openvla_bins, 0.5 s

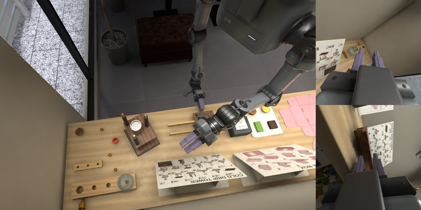R 304 22 1240, 15 89 -43, 1 -43 -90, 26. L 110 168 714, -79 61 2, -58 -74 -36, 26. Base. Camera 1164, 0 -43 -90

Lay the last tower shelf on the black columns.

130 142 120 128 128 128 70 128 128 128 128 128 128 70 128 128 128
